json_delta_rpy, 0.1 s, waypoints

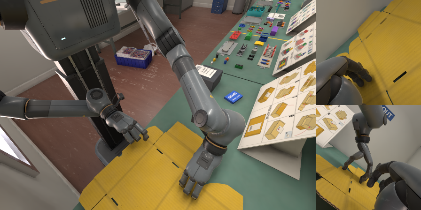R 373 -69 854, 54 0 -84, 84 0 54, 38, tips 18 8 113, 27 81 113, 6 44 75, -13 40 67. L 590 -35 818, 1 -1 -100, -4 100 -1, 72, tips 17 -1 123, 27 -89 125, 6 -91 124, -17 -91 121. Base. Camera 636 -210 1347, -49 47 -73, 74 67 -6

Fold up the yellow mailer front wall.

{"right": {"position": {"x": 8.8, "y": -0.3, "z": 16.4}, "rotation": {"roll": 0.1, "pitch": 0.8, "yaw": -0.1}, "grip": 0.23, "thumb": {"thumb_x": -0.4, "thumb_y": 5.8, "thumb_z": -1.8}, "index": {"index_x": 0.0, "index_y": 0.5, "index_z": 0.1}, "middle": {"middle_x": 0.0, "middle_y": 0.2, "middle_z": -0.5}, "ring": {"ring_x": 0.2, "ring_y": -0.3, "ring_z": -0.5}}, "left": {"position": {"x": -0.5, "y": 1.4, "z": -10.0}, "rotation": {"roll": 0.4, "pitch": 0.5, "yaw": -0.1}, "grip": 0.59, "thumb": {"thumb_x": 0.0, "thumb_y": -5.0, "thumb_z": 0.1}, "index": {"index_x": 0.0, "index_y": 0.3, "index_z": -0.8}, "middle": {"middle_x": 0.0, "middle_y": 0.9, "middle_z": -0.1}, "ring": {"ring_x": -0.4, "ring_y": 0.2, "ring_z": 0.0}}, "base": {"forward": 0.1, "left": 0.0, "turn_left": 0.1}}
